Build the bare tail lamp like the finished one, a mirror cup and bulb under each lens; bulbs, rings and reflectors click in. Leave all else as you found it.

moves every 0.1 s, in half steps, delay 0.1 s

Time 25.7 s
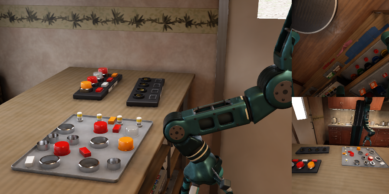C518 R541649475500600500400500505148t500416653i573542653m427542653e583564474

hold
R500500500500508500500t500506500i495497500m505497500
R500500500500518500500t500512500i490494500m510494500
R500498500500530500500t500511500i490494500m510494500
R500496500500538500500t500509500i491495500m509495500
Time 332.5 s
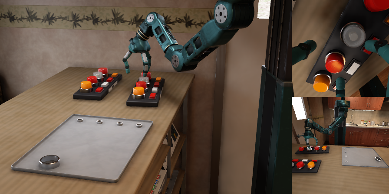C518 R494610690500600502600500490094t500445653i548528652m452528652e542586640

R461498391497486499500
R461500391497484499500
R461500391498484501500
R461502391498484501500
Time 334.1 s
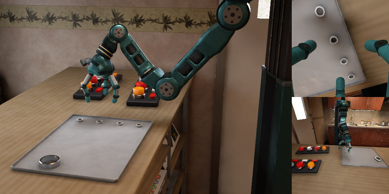C518 R461612597500600501591499542094t500445653i548528652m452528652e524600595

R461504394498482501500
R462504393498484501500
R462504393498484501500
R461504391498484501500
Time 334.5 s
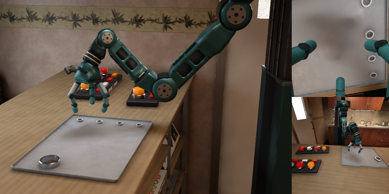C518 R453613574500600501584500554094t500445653i548528652m452528652e520598584

R461504391498484501500
R462504393498486501500
R461504394498488501500
R461504394500490500500
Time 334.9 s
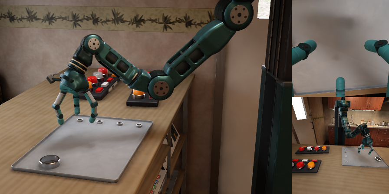C518 R445614551500600500578500563094t500445653i548528652m452528652e515592573

R461506391498490501500
R461506391498490501500
R463510397498490501500
R467516411
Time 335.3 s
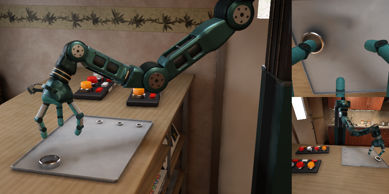C518 R437615528501600500573499569094t500445653i548528652m452528652e509582561

R474526428499496503500
R482528454
R490524478498498501500
R497514495
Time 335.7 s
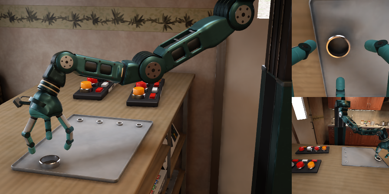C518 R432620515500600501571499571094t500445653i548528652m452528652e505572553

hold
hold
hold
R497514499t500503500i497499500m503498500
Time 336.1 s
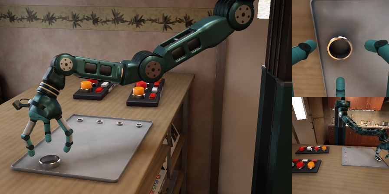C518 R432621514500600500570500571094t500445653i548528652m452528652e505571552

R497528499t500505500i496497500m505497500
R497536499
R500536500t500505500i496497500m505497500
R500530500t500505500i496497500m504497500
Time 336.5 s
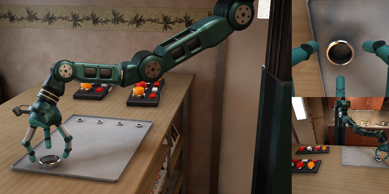C518 R432627514500600500570500571086t500449653i545526652m456525652e505571552

R500524500t500505500i496497500m504498500
R500514500t500505500i496498500m504498500
Rt500505500i496498500m504498500
R500502500t500505500i496498500m504498500
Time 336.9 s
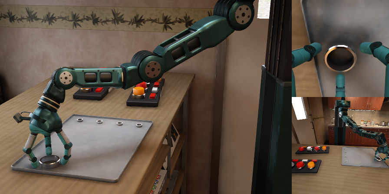C518 R432632514500600500570500571075t500455653i540523652m460523652e505571552

Rt500505500i496498500m504498500
Rt500505500i496498500m504498500
Rt500505500i496498500m504498500
Rt500506500i496497500m504498500
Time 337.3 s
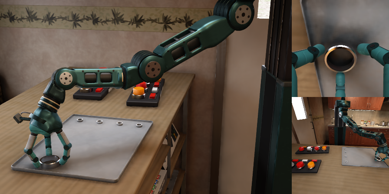C518 R432632514500600500570500571064t500461653i536521652m465520652e505571552

Rt500506500i496497500m504498500
Rt500506500i496497500m504498500
Rt500500499i496497500m499500500
R500496500t500517494i480488493m520488493
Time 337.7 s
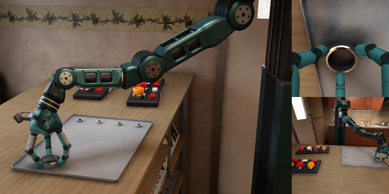C518 R432632514500600500570500571057t500466653i533519653m467519653e505571552

R500490500t500533484i462478478m539477478
R500480500t500544474i451472461m551471461
R501472504t500542475i452472462
R499464517500504500500i453473463
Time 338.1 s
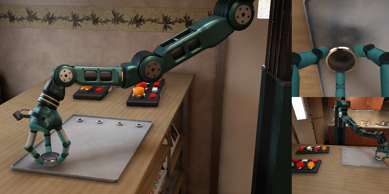C518 R432629514500600500570500571052t500469652i530517651m468518652e505571552

R498460537500508500500i453473464
R496466563500512500500
R496474584500516500500
R498484602500520500500
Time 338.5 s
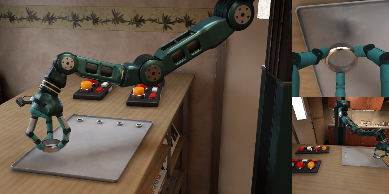C518 R431622524500600500575500566052t500469651i530517651m468518652e506575556

R499488611500522500500
R501492614502522499500
R505492612501522497500
R505492612502522499500
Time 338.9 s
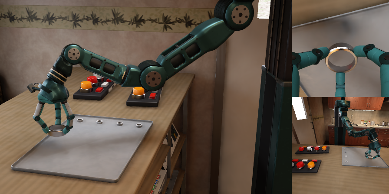C518 R431619547500600500585501553052t500469651i530517651m468518652e507582567

R506494611500524500500
R512492612500524500500
R515492613502524499500
R516492612502524499500
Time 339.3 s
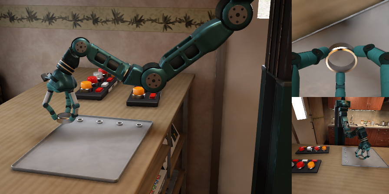C518 R433617571499600499592501538052t500469651i530517651m468518652e509587579

R516494612502524499500
R520492609500524500500
R523492610500526500500
R525492610500526500500t500540477i452474464
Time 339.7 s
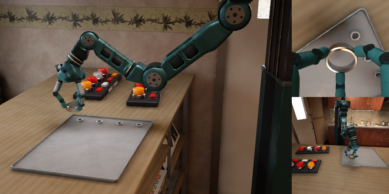C518 R437616595499600499598501521052t500469651i530517651m468518652e512589589

R527492609502526499500i452474464m550471461
R529492608502524499500i452474464
R531492609500524500500i452474464
R535492607500526500500i452474464
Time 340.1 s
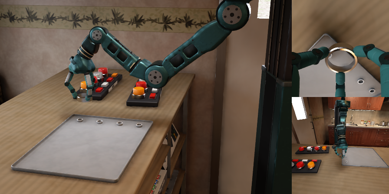C518 R443614618500600500600500502052t500469651i530517651m468518652e515590600

R536492605500526500500i452474464
R539490606502526499500i452474464
R541492605502526499500i452474464
R543492604502526499500i452475464
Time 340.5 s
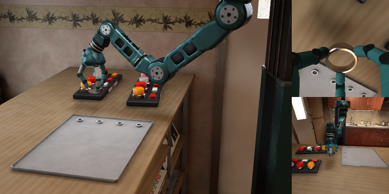C518 R451612641500600499599500483052t500469651i530517651m468518652e518589611

R544492603500524500500i452475464
R547492603500524500500i452475464
R549492602500524500500i452475464
R552492600502526499500i452475464
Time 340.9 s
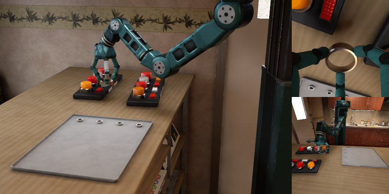C518 R461611663500600499594500465052t500469651i530517651m468518652e522587621

R554492599502524499500i452475464
R555492598500524500500i452475464
R557492597500524500500i452475464
R560492594500524500500i452475464
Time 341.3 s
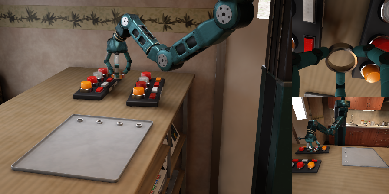C518 R472609684500600499586500449052t500469651i530517651m468518652e527583632

R562492593503522501500i452475464m550471460
R564494592503522501500i452475464
R565498591502522499500i452475464
R568502592500524500500i452475464
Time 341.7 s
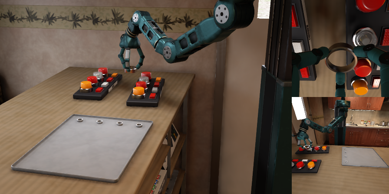C518 R485608704499600499576500435052t500469651i530517651m468518652e533577642

R568506587500522500500i452475464
R561514574502518499500i452475464
R550522558503514501500i452475464
R530526535503510501500i452475464
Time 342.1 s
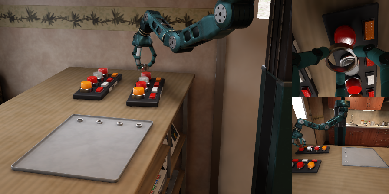C518 R499610721500600499566499425052t500469651i530517651m468518652e539569651

R514524517i452476464
R503514505i452476464
R500504500500500500500i452476464
Ri452476464
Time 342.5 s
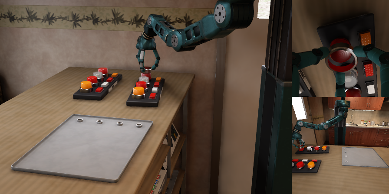C518 R502614725500600500563500423052t500469651i530517651m468518652e542568653

Ri452476464
R500502500i452476464m550471459
R501510502498500501500i452476464
R499518503497500502500i452476464
R499520503i452476464
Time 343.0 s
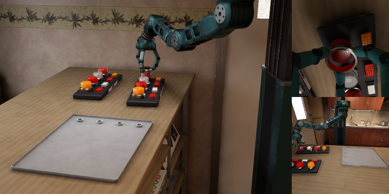C518 R502615725499600499563500423052t500469651i530517651m468518652e542567653

R500518500498500501500i452476464
R502512499i452476464
Rt500540478i452476465
Ri452476465
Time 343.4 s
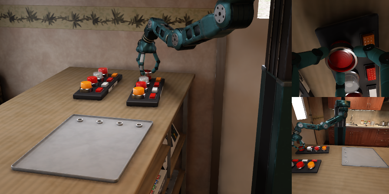C518 R502619725498600498563499423052t500469651i530517651m468518652e542567653

Ri452476465
Ri452476465
R499502498i452476465
R497506499i452476465m550470459
R498512501i452476465
R500516500i452476465
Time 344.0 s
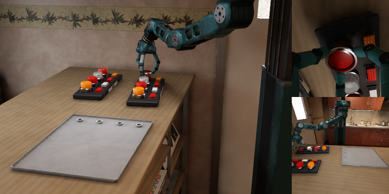C518 R502620725498600498563499423052t500469651i530517651m468518652e542567653

R500520500i452476465m550470458
R499518498i452476465
R499516498i452476465
R499514498i452476465
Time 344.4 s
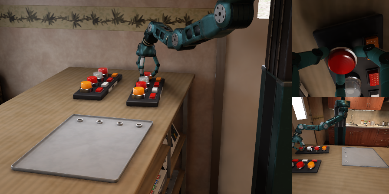C518 R502623725498600497563499423052t500469651i530517651m468518652e542567653

R500514500t499539478i452476465
R500512500i452477465
Ri452477465
Ri452477465m549471460
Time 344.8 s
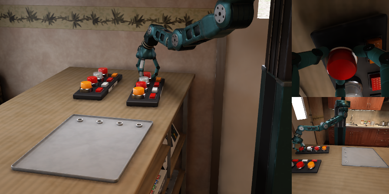C518 R502626725498600498563499423052t500469651i530517651m468518652e542567653

Ri452477465m549471460
Ri452477465m550471459
R500504500i452477465
R500518500i452477465
R500532500i452477465m549471460
R500544500i452477466m549471462
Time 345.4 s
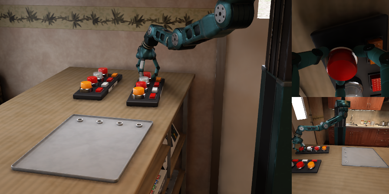C518 R502626725498600498563500423052t500469651i530517651m468518651e542567653

R500552500t500541476i453473464m549472464
R499552498
R499548498
R499532498
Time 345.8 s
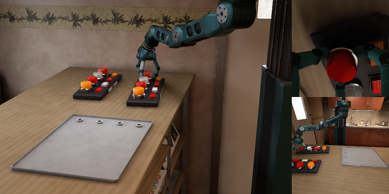C518 R502627725497600499563501423051t500469651i530517650m468519651e542564654

R499514498
R499504498
R499496498
R499494498
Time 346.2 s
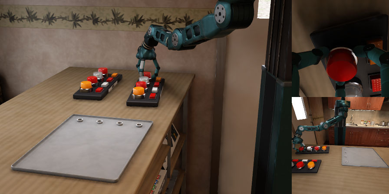C518 R502627725498600497563499423051t500469651i530517651m468518651e542567653

hold
hold
R500498500t500523491i472484487m529483487
Rt500501500i499500500m501500500
R500500500t500499500i501500500m500500501
